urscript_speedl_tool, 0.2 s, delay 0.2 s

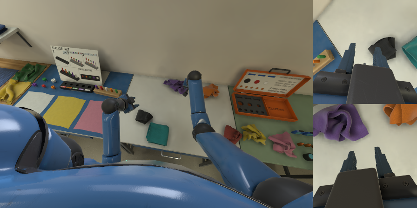R 244 692 569, 12 92 38, 94 2 -35, 42. L -136 621 399, 31 75 58, 49 39 -78, 41. Base. Head 10 58. Camera 1638, 0 85 53, 100 0 0

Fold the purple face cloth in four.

speedl(in_tool([0.042, -0.007, 0.009, 0.01, 0.02, 0.12]), a=5) # right
rq_move(140) # right
speedl(in_tool([0.070, -0.018, 0.009, 0.03, 0.17, -0.56]), a=5) # left
rq_move(144) # left
set_base([0.000, 0.000, 0.00])
set_head([0.00, 0.00])
